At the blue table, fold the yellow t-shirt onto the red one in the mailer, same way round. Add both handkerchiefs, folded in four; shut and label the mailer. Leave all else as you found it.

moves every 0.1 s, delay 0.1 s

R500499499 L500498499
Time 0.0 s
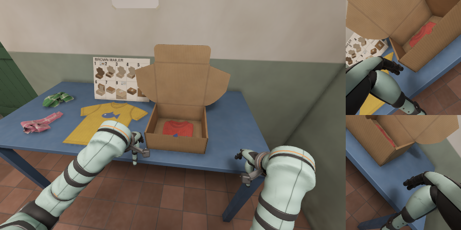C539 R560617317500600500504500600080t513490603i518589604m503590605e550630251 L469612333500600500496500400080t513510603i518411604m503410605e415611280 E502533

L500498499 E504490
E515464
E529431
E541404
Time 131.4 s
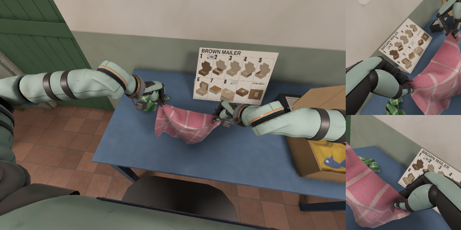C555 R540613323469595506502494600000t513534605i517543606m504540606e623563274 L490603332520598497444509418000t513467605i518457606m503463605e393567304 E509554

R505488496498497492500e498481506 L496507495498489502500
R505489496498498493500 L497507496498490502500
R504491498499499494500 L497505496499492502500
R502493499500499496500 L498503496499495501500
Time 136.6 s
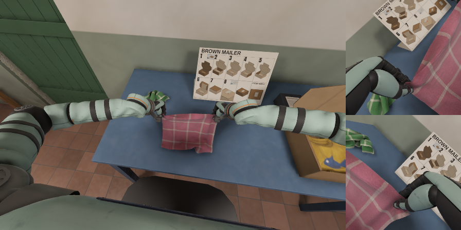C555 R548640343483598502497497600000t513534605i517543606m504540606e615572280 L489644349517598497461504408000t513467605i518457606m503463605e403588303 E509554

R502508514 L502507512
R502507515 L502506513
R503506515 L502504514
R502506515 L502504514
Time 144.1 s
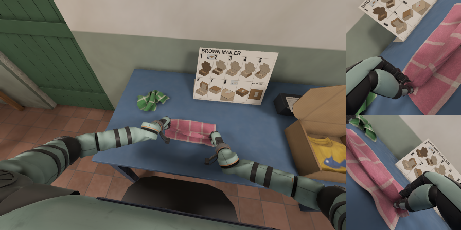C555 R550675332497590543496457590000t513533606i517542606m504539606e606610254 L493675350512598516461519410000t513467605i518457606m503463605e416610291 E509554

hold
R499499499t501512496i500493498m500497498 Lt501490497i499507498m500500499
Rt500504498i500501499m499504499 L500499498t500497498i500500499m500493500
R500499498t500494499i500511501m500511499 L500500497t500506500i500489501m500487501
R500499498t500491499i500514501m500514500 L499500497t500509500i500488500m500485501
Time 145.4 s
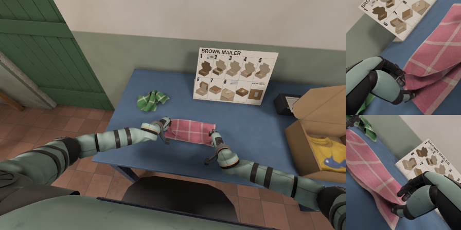C555 R550675332497590543496457590018t513523605i518554605m503555605e606610254 L493675349512598516461519410018t513476605i518445606m503445605e416611290 E509554

R499499491 L499499488
R499500490 L498499486e495501496
R499500490 L498499486
R499499490 L498499486
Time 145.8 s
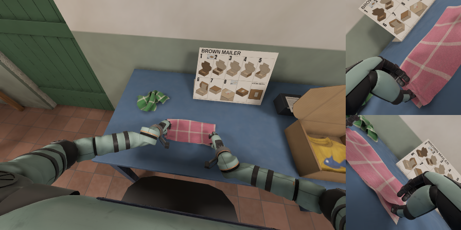C555 R550675328497590543496457590018t513523605i518554605m503555605e606610253 L493675344512598516461519410018t513476605i518445606m503445605e415611288 E509554

R499498491 L499499486
R499498491 L499499486
R499499490 L499498486
R500499491 L498498486
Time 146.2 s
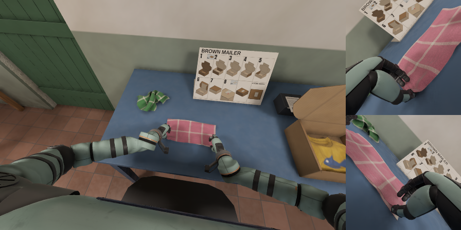C555 R549675324497590543496457590018t513524605i518554605m503555605e607610250 L492675338512598516461519410018t513476605i518445606m503445605e413613284 E509554

R499498491 L498499486
R499497491 L498498486
R501495492 L497495489
R503492494e506495499 L497492491
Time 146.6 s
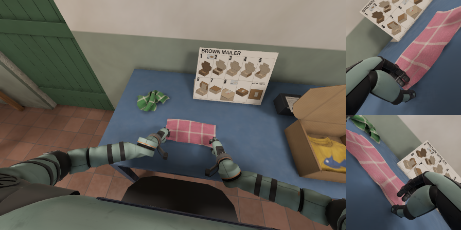C555 R549675321497590543496457590018t513524605i518554605m503555605e608611247 L492675332512598516461519410018t513476605i518445606m503445605e411614280 E509554

R504489494 L497489493
R505488495 L496488495
R506488495 L496487495
R505487495 L496487495e492494502
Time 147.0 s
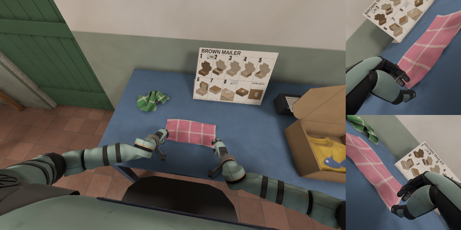C555 R551671319497590543496457590018t513524605i518554605m503555605e611608246 L490671330512598516461519410018t513476605i518445606m503445605e408614278 E509554

R505487495 L496487494
R505487495 L495487495
R505488495 L496488496
R504489495 L497489496
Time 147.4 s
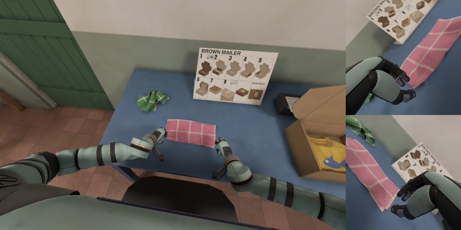C555 R554665317497590543496457590018t513524605i518554605m503555605e615605244 L488665328512598516461519410018t513476605i518445606m503445605e404611279 E509554

R503491497 L497491496
R502494498 L498494497
L499496498
R500498499
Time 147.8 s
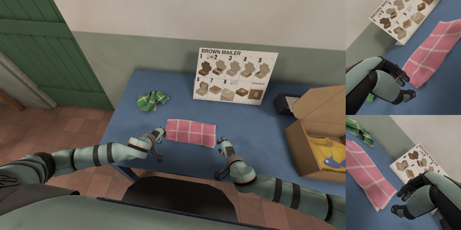C555 R555663316497590543496457590018t513524605i518554605m503555605e617603243 L487663327512598516461519410018t513476605i518445606m503445605e402611278 E509554

hold
hold
R501495500499496499500t500497500i500503500m500503500 L503495502500504501500t500502500i500497500m500497500
R501492502498492498500e510485511 L507491505500507502500t500503500
R501489503497489497500m500502500e512479515 L510488507500510502500
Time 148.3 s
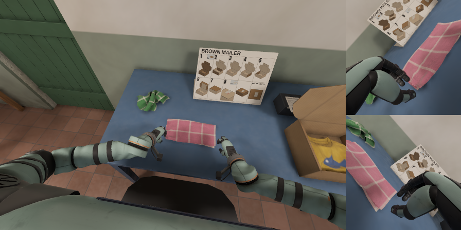C555 R555661316496591542492458590020t513522605i518555605m503556605e618602243 L488661327511598515458519411020t513477605i518444606m503444605e402610279 E509554

R502487503497487497500e514474516 L512486509499513502500
R502486504496486497500 L513484511499514502500
R502486505496485496500 L514484510499515502500
R502485504496485496500 L513484509499514502500
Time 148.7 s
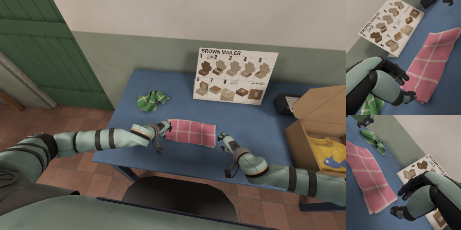C555 R556657318493593536471464589024t513521605i518557605m503558605e624591250 L494656331511599512440516421024t513479605i518442606m503442605e403603290 E509554

R501485503496485497500 L513484509499514502500
R501486503496485497500 L514484510499515502500
R502486504496485497500 L513484510499514502500
R502485504496485497500 L513484509499514501500e511471526
